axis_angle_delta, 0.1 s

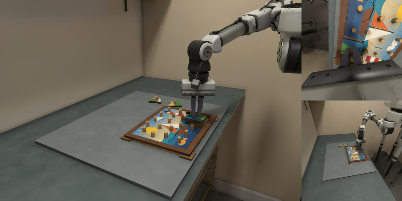R 520 -59 69, 0 0 -100, 90 43 0, 10. Base. Camera 294 650 390, 48 -81 -35, -86 -50 -1

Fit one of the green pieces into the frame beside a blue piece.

position: 0.0 0.0 -0.9; rotation: -0.23 0.30 0.93 0.1; gripper: 0.0
